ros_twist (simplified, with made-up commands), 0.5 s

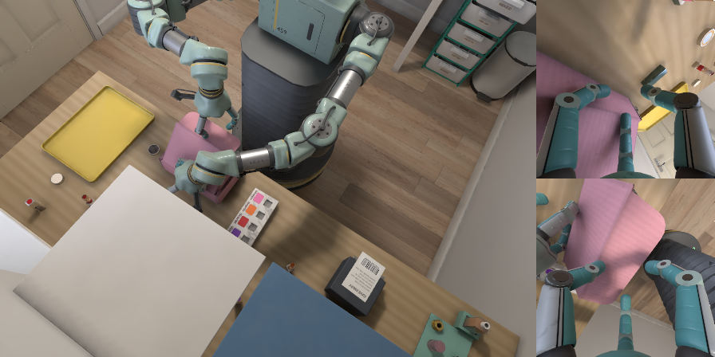R 494 -23 186, 4 0 -100, -100 0 -4, 64, tips 0 -41 147, 35 20 147, -35 20 147. L 664 -33 75, 12 -48 -87, 96 -16 22, 50, tips 0 33 146, 29 -17 146, -29 -17 147. Base. Camera 872 332 1035, -35 -15 -92, -54 84 7

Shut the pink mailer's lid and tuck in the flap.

right_twist: {linear: {x: 0.019, y: -0.001, z: -0.056}, angular: {x: -0.01, y: -0.49, z: 0.00}}
right_gripper: {position: 0.065}
right_thumb: {thumb_x: 0.000, thumb_y: 0.000, thumb_z: 0.000}
right_index: {index_x: 0.000, index_y: 0.000, index_z: 0.000}
right_middle: {middle_x: 0.000, middle_y: 0.000, middle_z: 0.000}
left_twist: {linear: {x: -0.001, y: 0.000, z: 0.001}, angular: {x: 0.01, y: 0.00, z: 0.01}}
left_gripper: {position: 0.050}
left_thumb: {thumb_x: 0.000, thumb_y: 0.000, thumb_z: 0.000}
left_index: {index_x: 0.000, index_y: 0.000, index_z: 0.000}
left_middle: {middle_x: 0.000, middle_y: 0.000, middle_z: 0.000}
cmd_vel: {linear: {x: 0.000, y: 0.000}, angular: {z: 0.000}}
